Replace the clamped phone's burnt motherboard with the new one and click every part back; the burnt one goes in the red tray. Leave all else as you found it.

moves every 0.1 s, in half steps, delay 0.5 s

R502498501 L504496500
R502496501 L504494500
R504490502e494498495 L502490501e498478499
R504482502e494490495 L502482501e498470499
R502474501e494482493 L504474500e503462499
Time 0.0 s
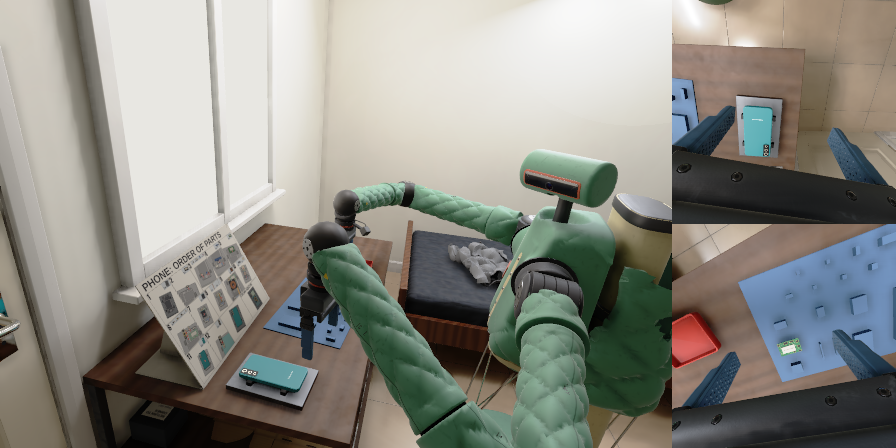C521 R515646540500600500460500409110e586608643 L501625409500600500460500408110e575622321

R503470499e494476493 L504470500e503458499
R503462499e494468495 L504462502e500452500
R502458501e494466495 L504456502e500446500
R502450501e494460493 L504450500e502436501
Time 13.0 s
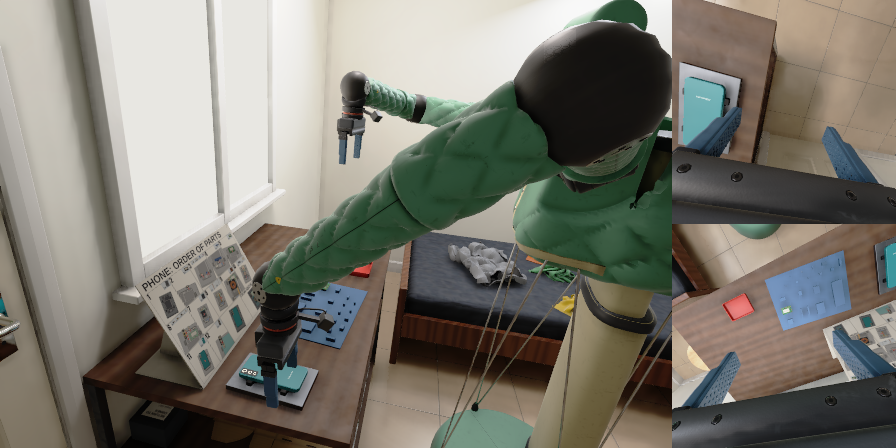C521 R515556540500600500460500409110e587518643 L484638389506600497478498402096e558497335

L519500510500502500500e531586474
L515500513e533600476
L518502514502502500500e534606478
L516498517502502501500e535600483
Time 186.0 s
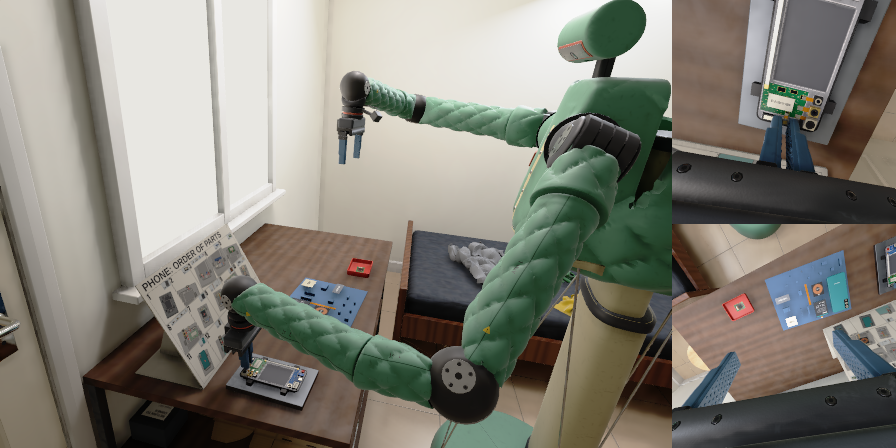C521 R515556540500600500460500409110e587518643 L454671438502600508473508404007e562610368

L502496500
L502490500
L502486500
L506488499491500504500
L510492498483500506500
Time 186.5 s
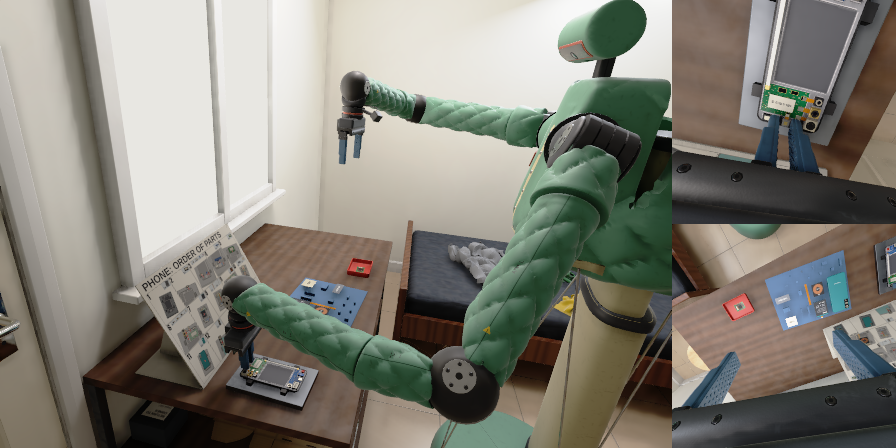C521 R515556540500600500460500409110e587518643 L454671439502600508473508404013e562610368

L508494500
L504494501496500501500
hold
hold
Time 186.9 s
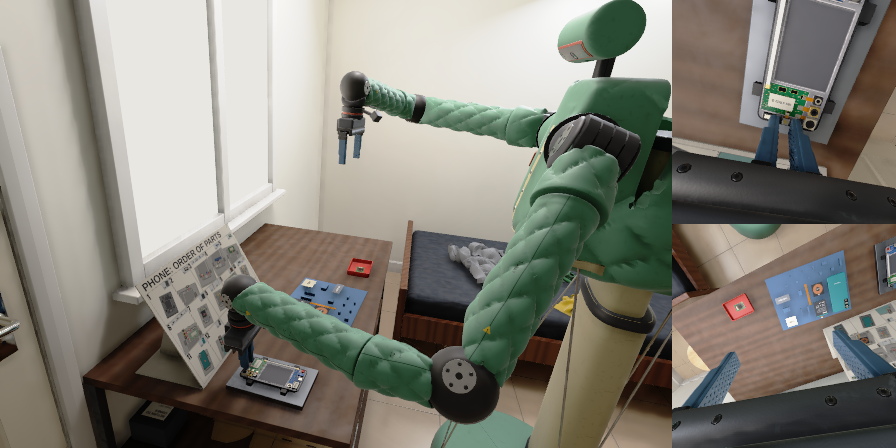C521 R515556540500600500460500409110e587518643 L454670438502600508473508404013e562610368

L502498501500500500487
hold
hold
hold
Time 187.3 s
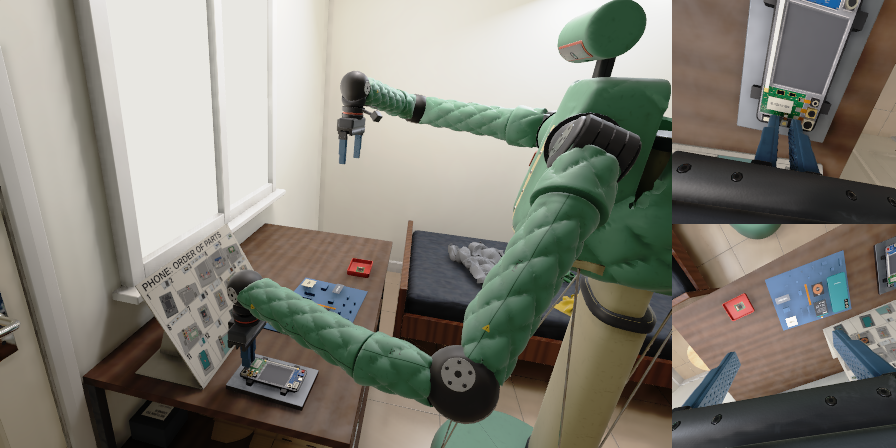C521 R515556540500600500460500409110e587518643 L455670438500600500473500404013e561609367

hold
L502498500
L502502500
L502506501
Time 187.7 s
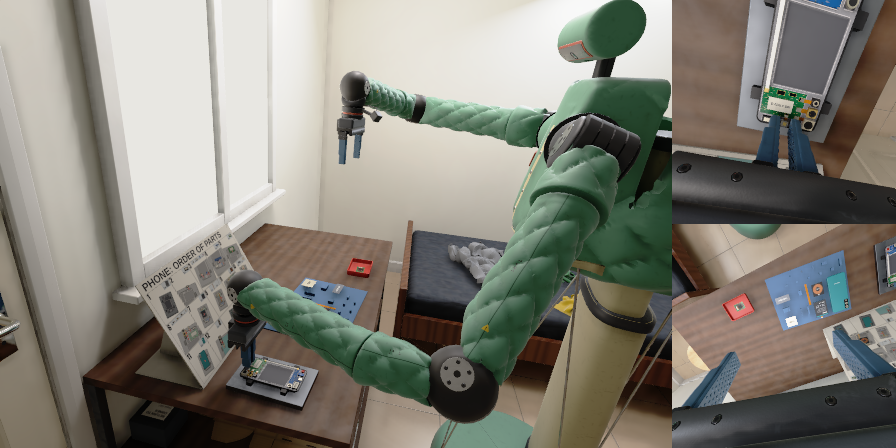C521 R515556540500600500460500409110e587518643 L455670438500600500473500404001e561609368

L502508501
L504510501
L504516499
L504520499
L502520501
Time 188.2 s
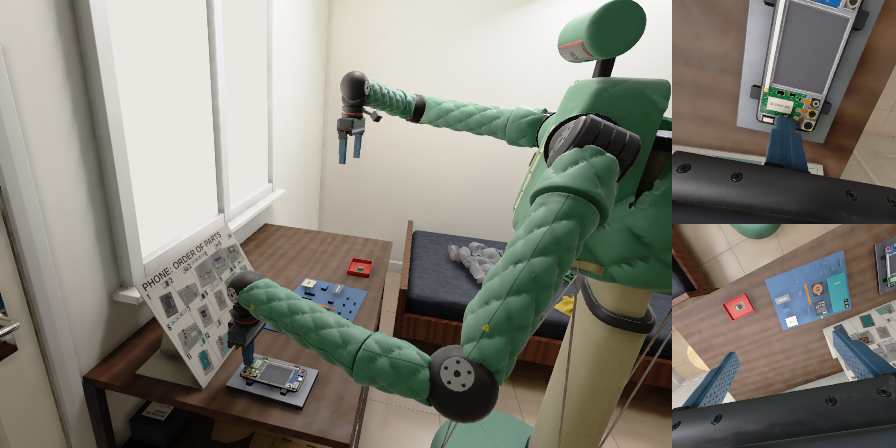C521 R515556540500600500460500409110e587518643 L455670438500600500473500404000e561609368

L502522501
hold
hold
hold
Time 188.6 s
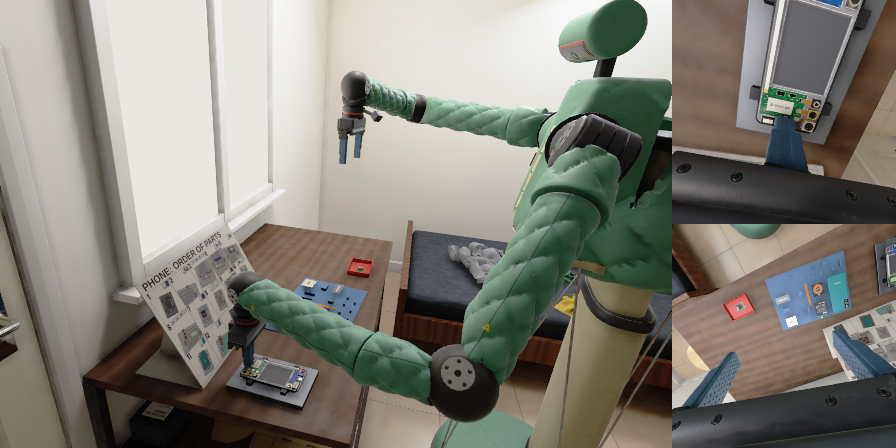C521 R515556540500600500460500409110e586518643 L455671438500600500473500404000e561609368

L504518501
L504506501
L504492501
L504480501
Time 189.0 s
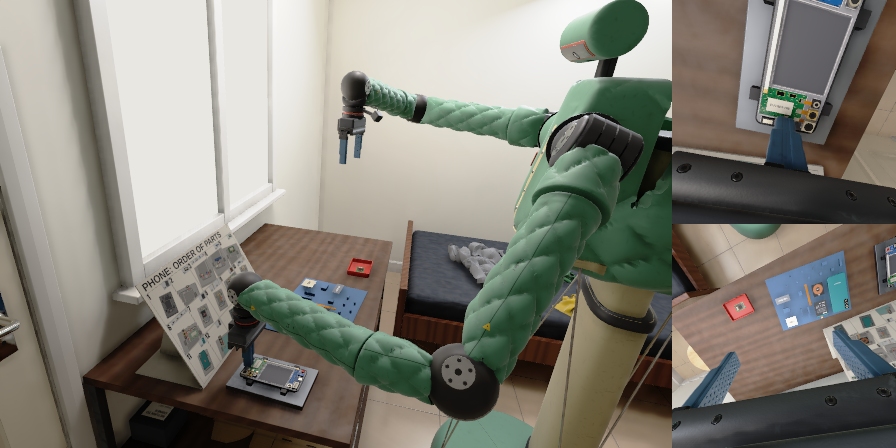C521 R515556540500600500460500409110e586518642 L455671438500600500473500404000e561609369

L506468507500502502500
L515468529500510502500
L523476552500520502540
L523486562502528501540
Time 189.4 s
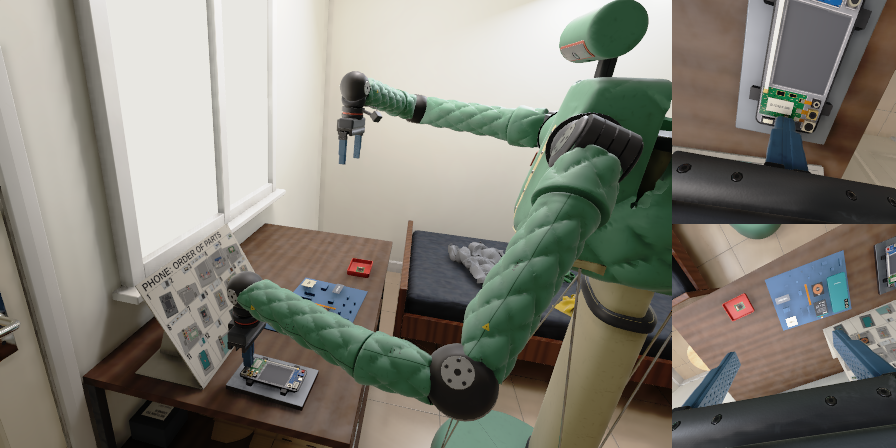C521 R514556540500600500460500409110e586518642 L455671438500600500473500404000e561609368

L519490563502534500540
L522494565502538500540
L521494563502538501540
L523494562502538501536
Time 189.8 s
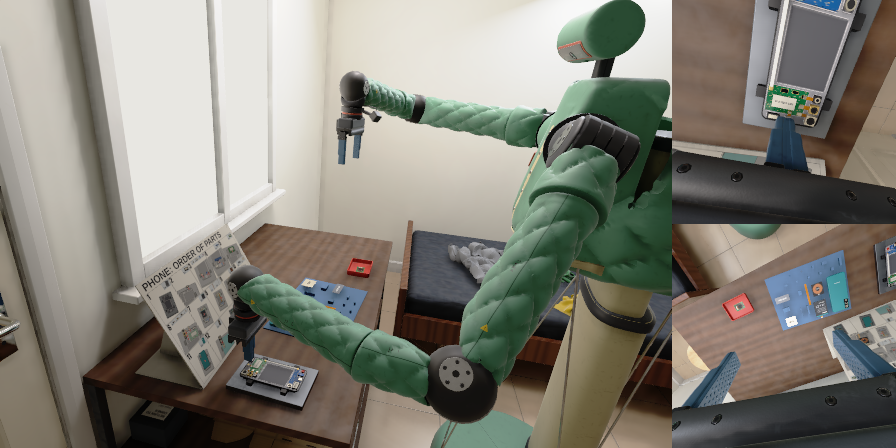C521 R514556540500600500459500409110e587518643 L456667441500600500470500405000e560608367

L523494562502536501500
L523494564502536501500
L523496564502536501500
L523498564502536501500
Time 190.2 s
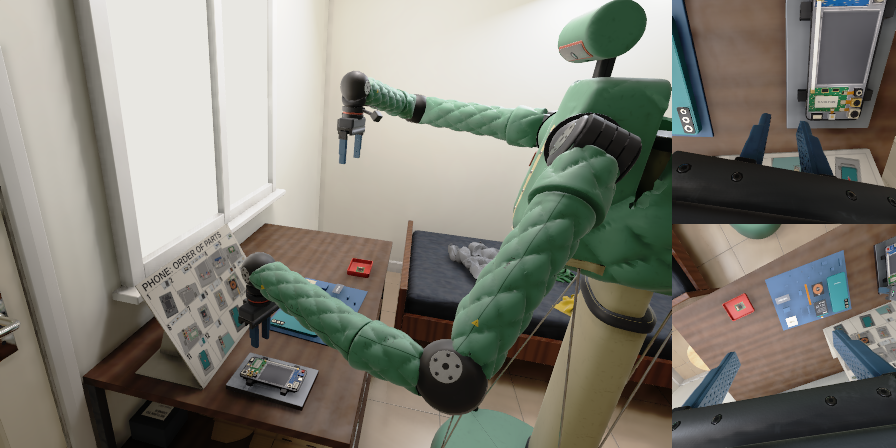C521 R515556540500600500460500409110e586518643 L460665455500600501447501415040e558609372

L522498565502538501500
L521498563502538500500
L523498562502538500500
L523498564502536501500
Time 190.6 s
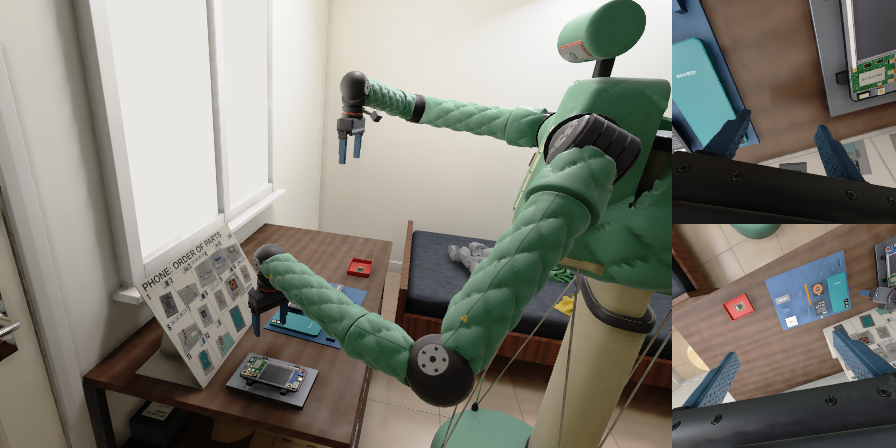C521 R515556540500600500460500409110e586518643 L465665469499600503425501433076e555610377

L523500562502536501500
L523500562502536501500
L523500562502536501500
L523502564502538501500
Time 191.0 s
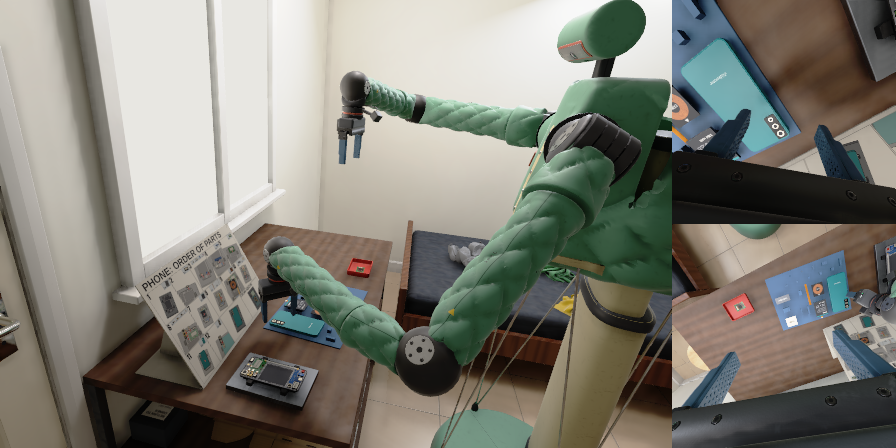C521 R515556540500600500460500409110e586518643 L469665483500600505410502457076e551612383

L523504564502538501500
L523508560502536501500
L521508561502536501500
L518516551502532501500
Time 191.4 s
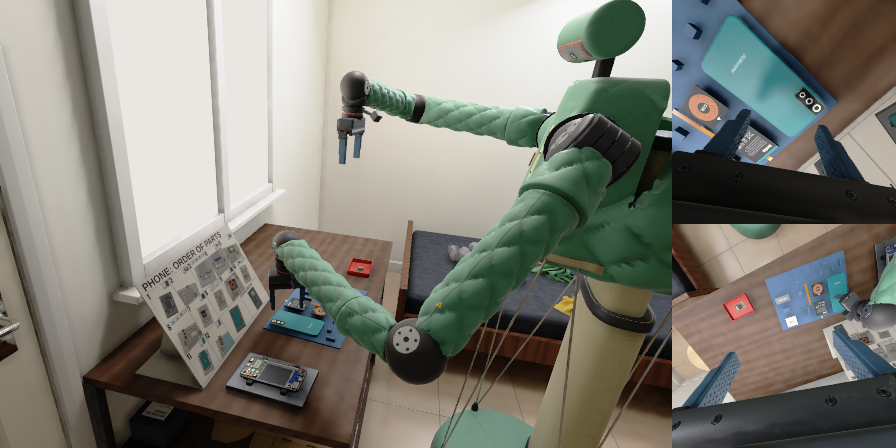C521 R515556540500600500460500409110e586518643 L473666497501600506401501484076e548613390

L514522534500524500500
L508516519500512500500
L505506505
L504502499
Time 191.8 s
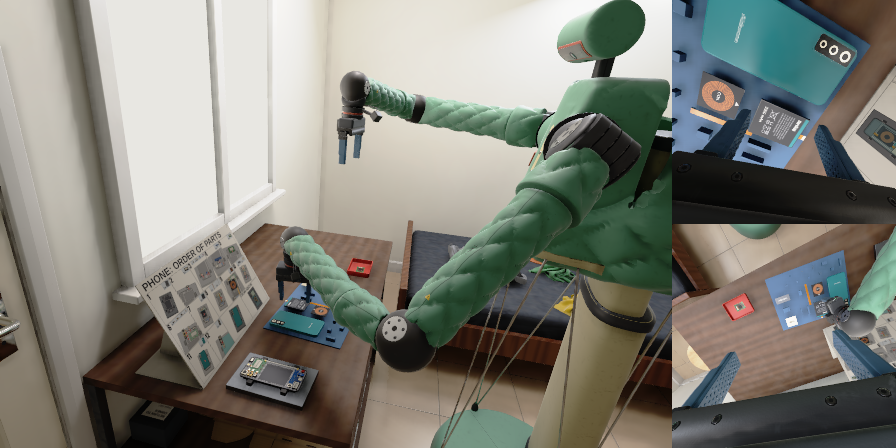C521 R515556540500600500460500409110e586518642 L478667511502600508401501513076e544613399

L502498500
hold
hold
L502500501
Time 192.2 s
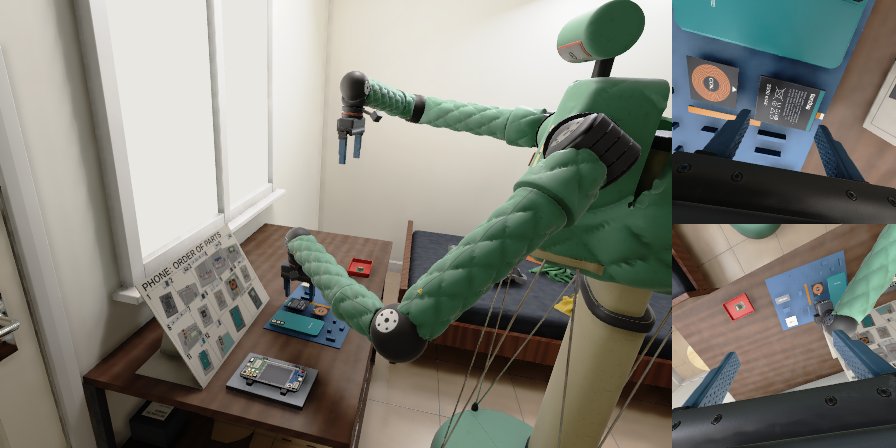C521 R515556540500600500460500409110e586518642 L480672519503600508405500531076e543614405

L502504501
L502506501
L502504500
L502502500
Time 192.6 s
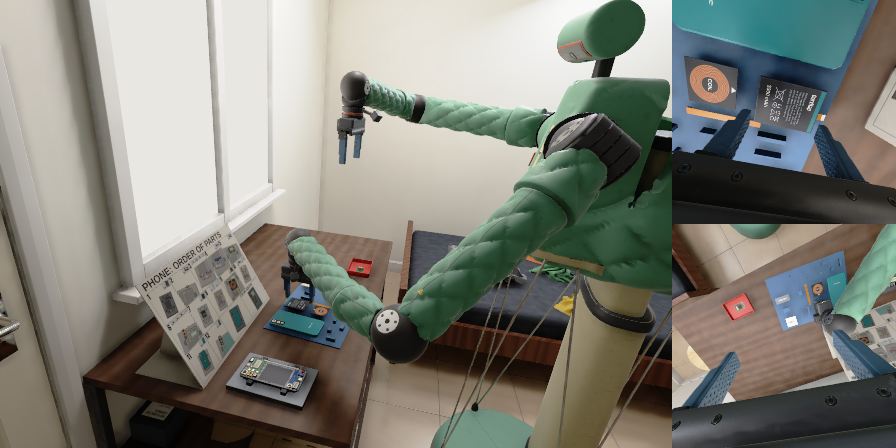C521 R515556540500600500460500409110e586518642 L480672519503600508405500531076e543615405

L502500501
hold
L502498501
hold
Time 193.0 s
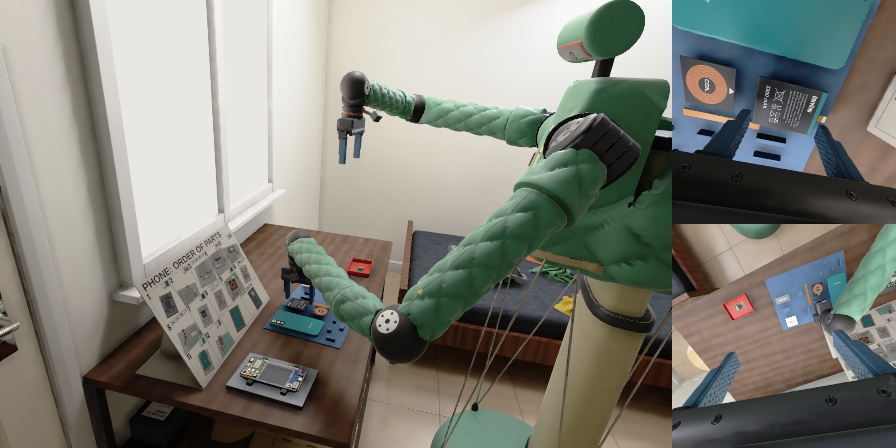C521 R515556540500600500460500409110e586518642 L480674519503600508405500531076e543615405

hold
L502496500500500500478
hold
L502496501
hold
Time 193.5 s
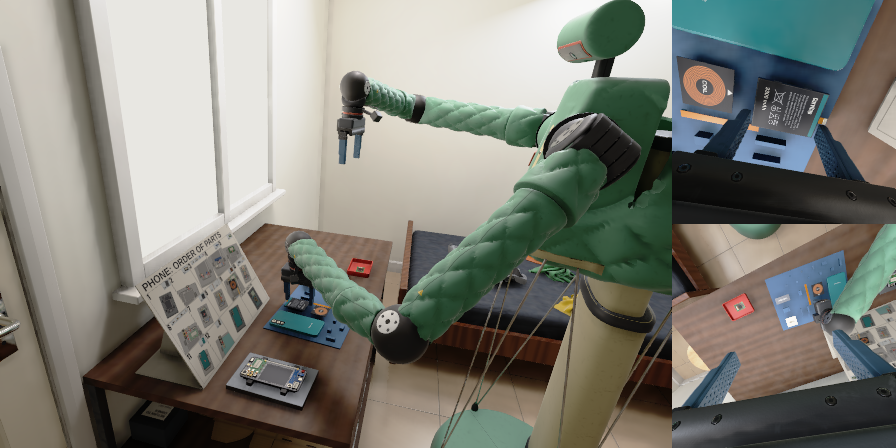C521 R515556540500600500460500409110e586518642 L480675519503600508405500531076e543615405

hold
hold
L502482500
L501468496
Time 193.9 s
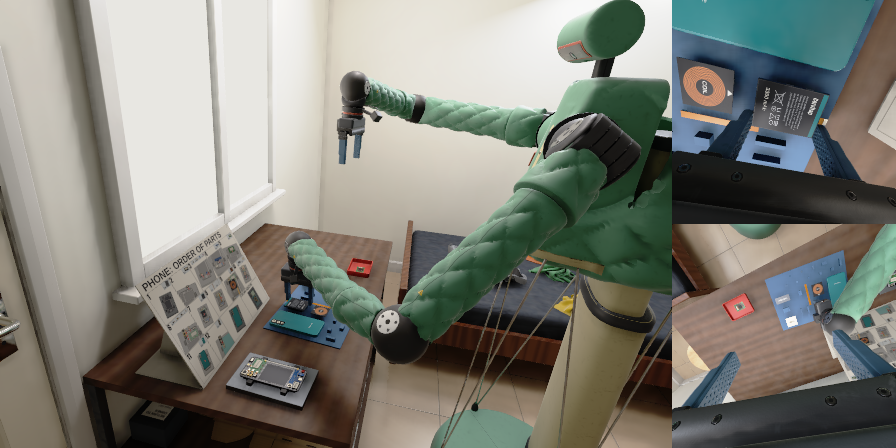C521 R515556540500600500460500409110e586518642 L480675519503600508405500531071e543615405

L501464477
L499466451
L497472427
L496480413500498500500
L497486408
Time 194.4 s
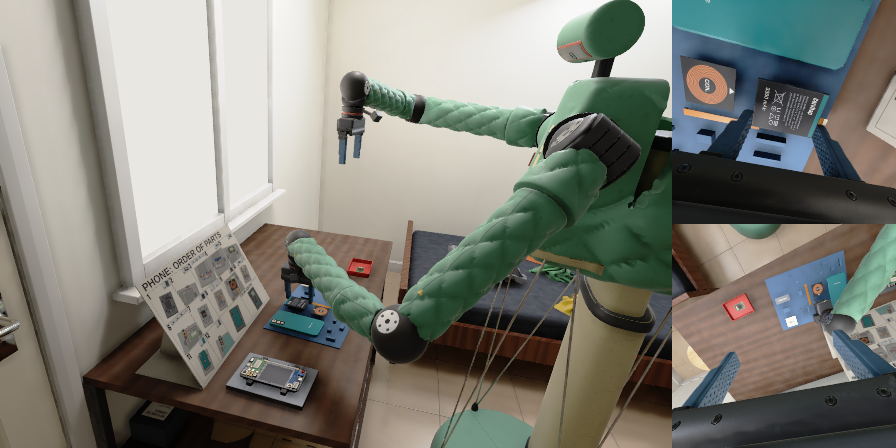C521 R515556540500600500460500409110e586518642 L480672519503600508405500531071e543615405

L496490406
L494492407
L495492409
L494494407500498500500
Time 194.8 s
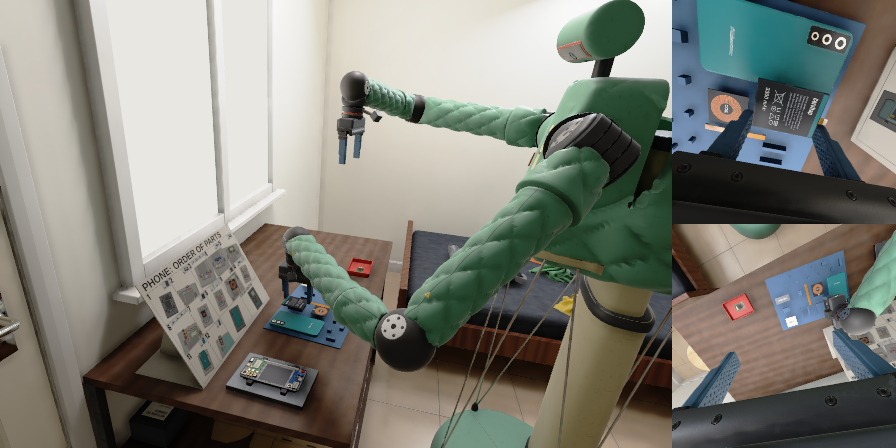C521 R515556540500600500460500409110e586518642 L479666506502600508405500531071e544611395

L496496406
L496496406
L494498405500498500500
L494500405
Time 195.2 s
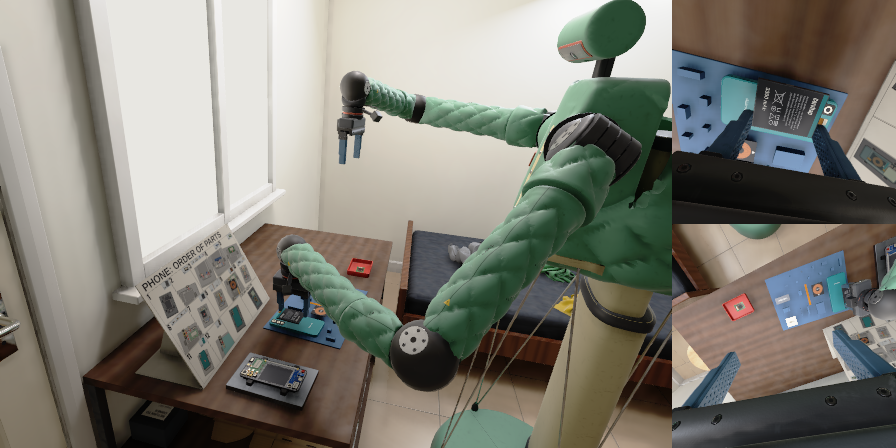C521 R515556540500600500460500409110e586518643 L478665486502600508405500530071e548605379

L497502408
L495502409498498500500
L495504417
L497510437
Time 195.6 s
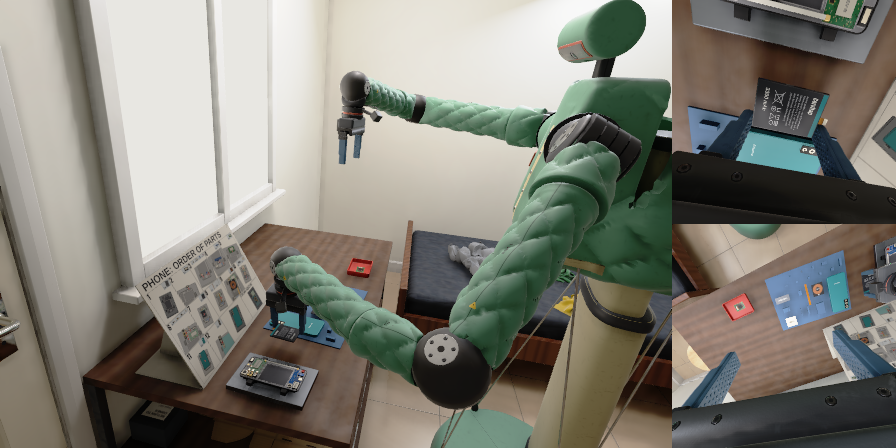C521 R515556540500600500460500409110e586518643 L477665465502600509404500529071e554598363

L500514457
L501510479
L501506494
hold
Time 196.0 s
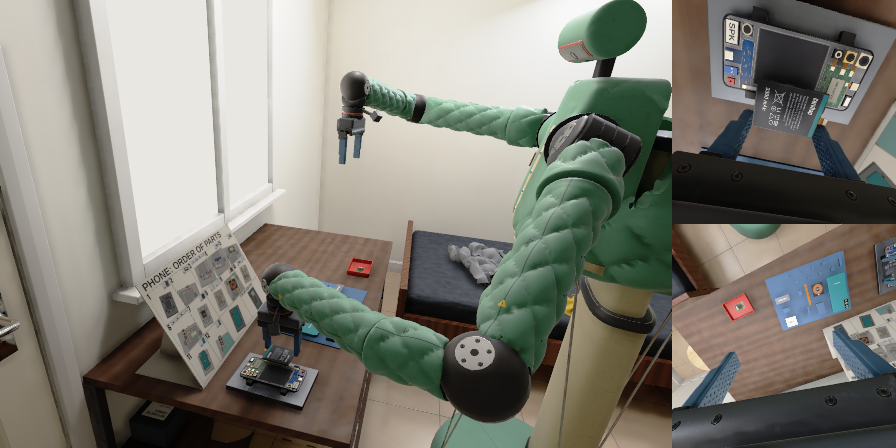C521 R515556540500600500460500409110e587518643 L475666444502600508404500528071e560589350

L502498501
hold
hold
L502500500500498500500
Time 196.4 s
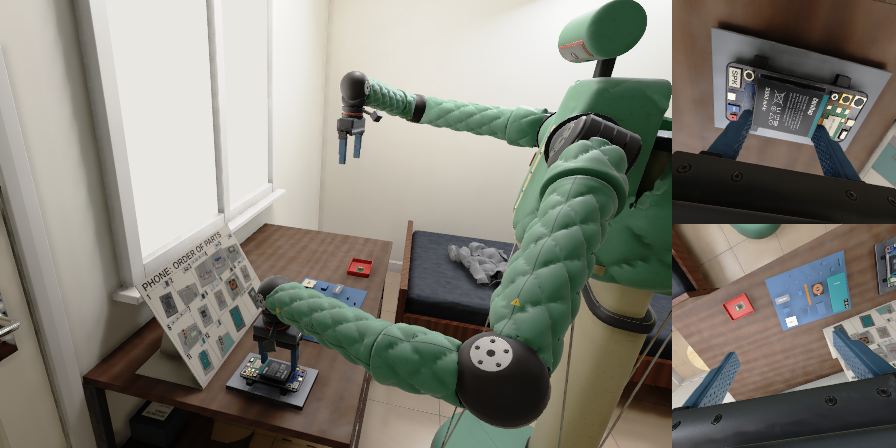C521 R515556540500600500460500409110e587518643 L475669436502600508404500528071e563585346

L502506500
hold
L502500501
hold
L502498501500500500510
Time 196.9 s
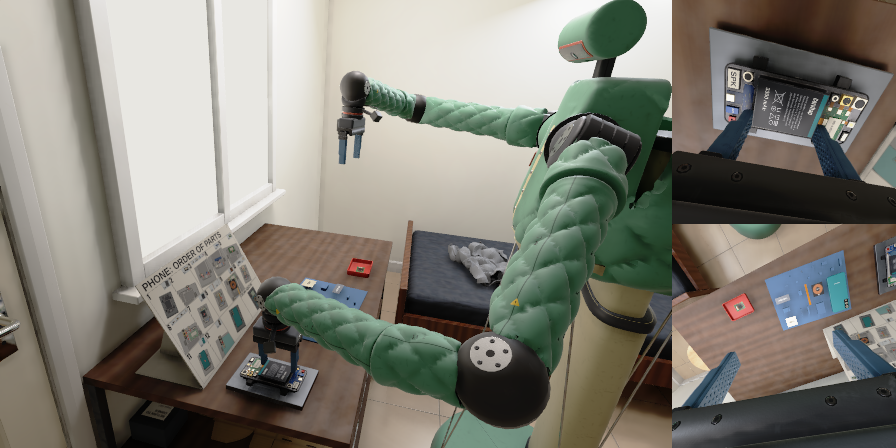C521 R515556540500600500460500409110e587518643 L475670436502600508404500527071e563585346

L502496501500500500505
hold
hold
L502496500
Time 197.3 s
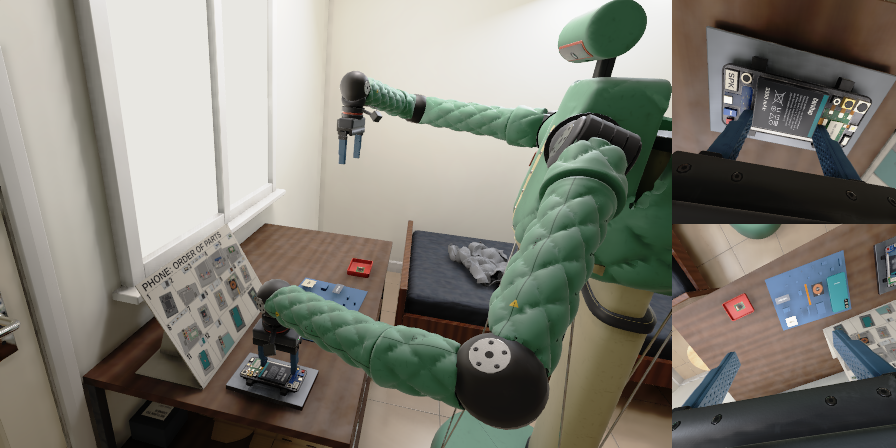C521 R515556540500600500460500409110e587518643 L475671436502600508404500527071e563586346

L502492500
L503486497
L500488492497500503500
L498494484491500504500
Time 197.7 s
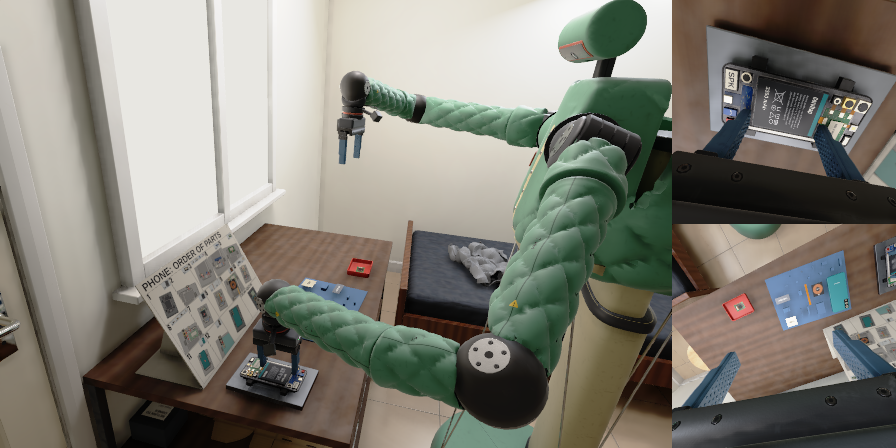C521 R515556540500600500460500409110e587518643 L475671436503600508404500527076e563586346

L497496480488500503500
L495496481490500502500
L497496488494500501500
hold
hold
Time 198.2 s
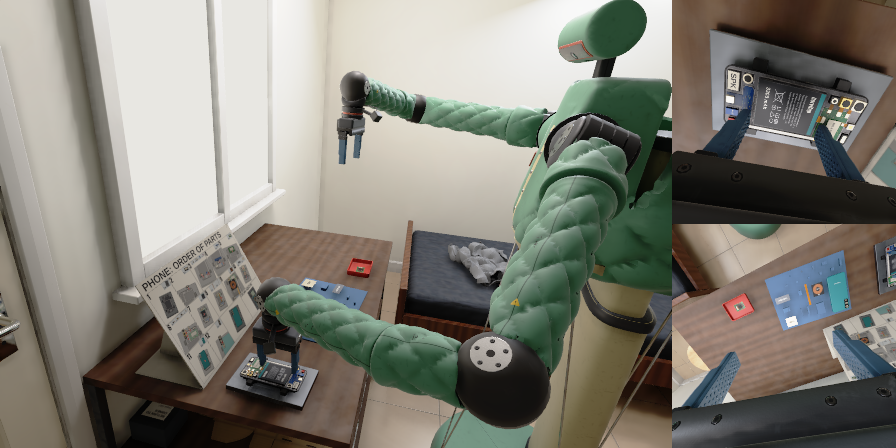C521 R515556540500600500460500409110e587518643 L475670435502600507404500527076e563585346

L504496501500500502460
L502496501500500502460
L502496500498500500460
L502496500498500500475
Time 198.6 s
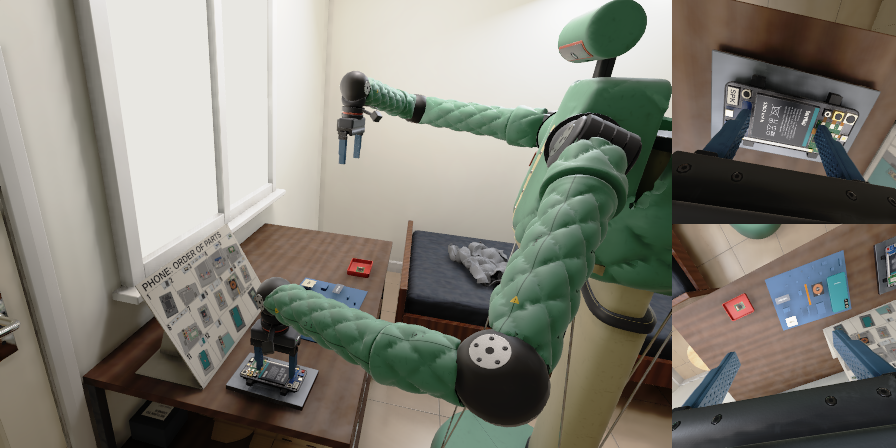C521 R515556540500600500460500409110e587518643 L473670431500600500404500527076e562584345

L502496501500500500500
hold
hold
L502500500
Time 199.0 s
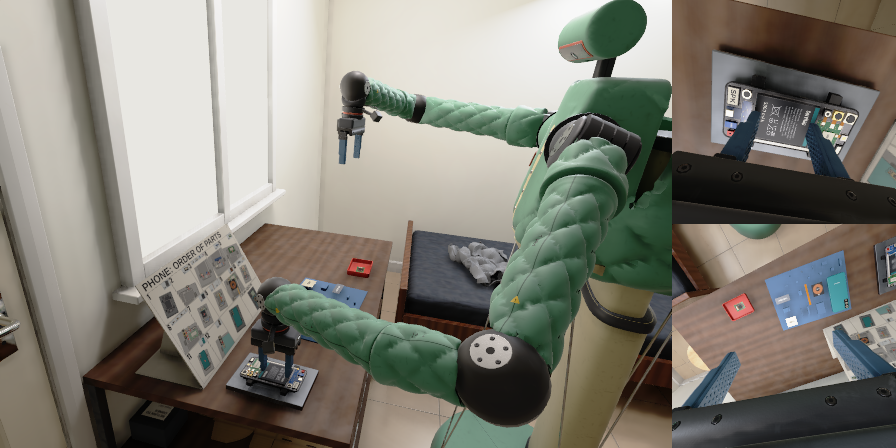C521 R515556540500600500460500409110e587518643 L474670432500600500404500527044e562584345

L502504500
L504506501
L504506501
L502512501
L502516501
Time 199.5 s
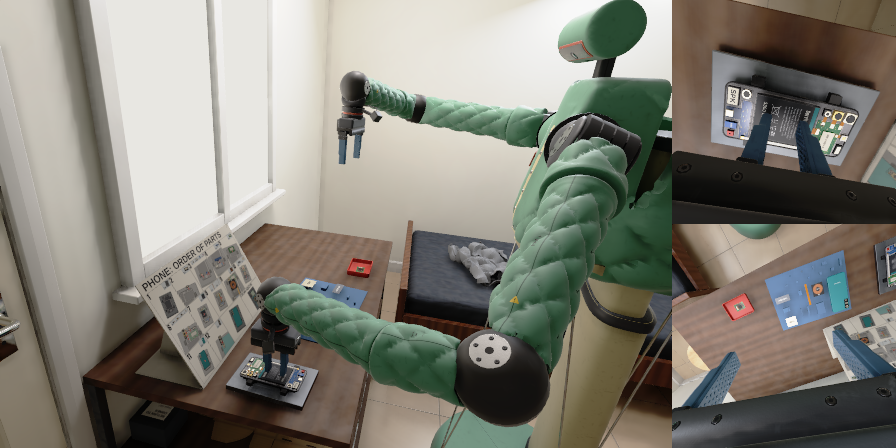C521 R515556540500600500460500409110e587518643 L474670432500600500404500527030e562584345

L502520501
L502522501
L502522501
hold
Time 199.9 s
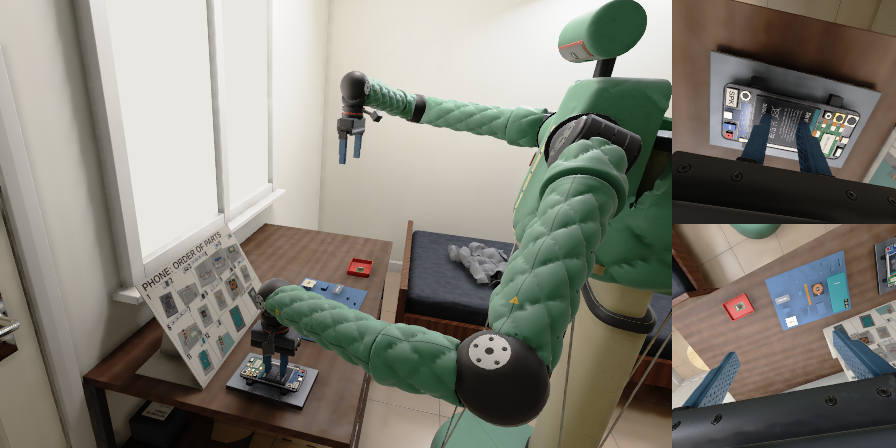C521 R515556540500600500460500409110e587518643 L473671431500600500404500527030e562585346

hold
L504508501
L504494501
L505480503
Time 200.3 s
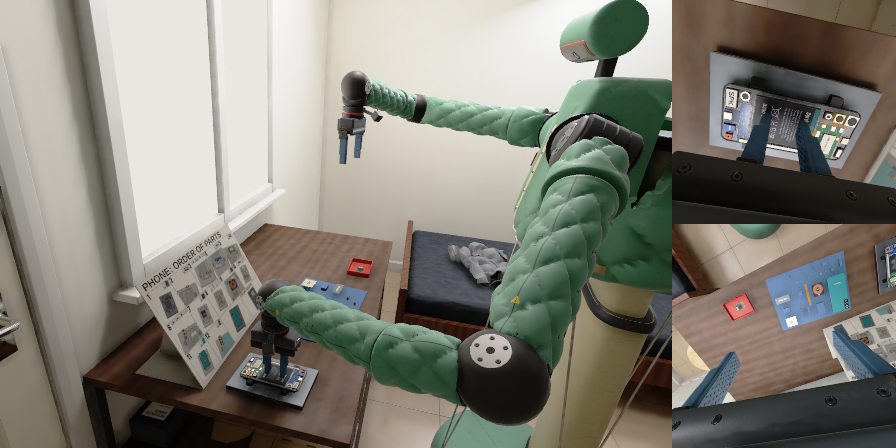C521 R515556540500600500460500409110e586518642 L473671431500600500404500527030e562585346

L506468509
L515468529
L523476554500502500540
L526486576500502500540
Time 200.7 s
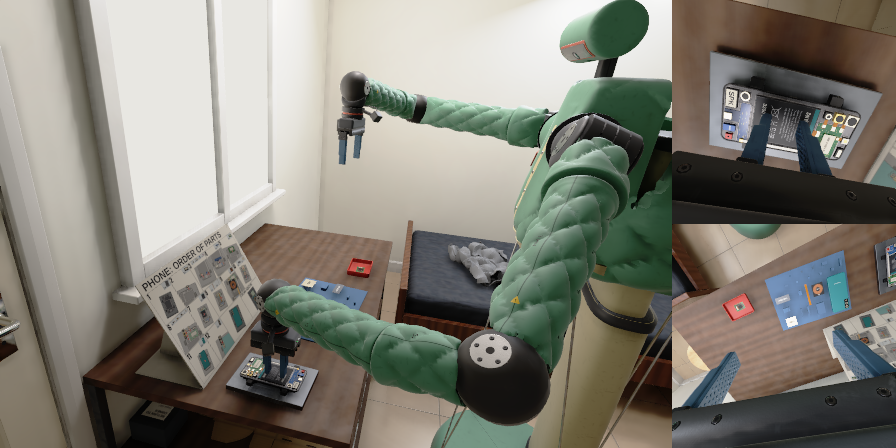C521 R514556540500600500460500409110e586518642 L473671431500600500404500527030e562585346

L529492586500500500540
L529494590500502500540
L529494588500502500540
L531496589500500500529
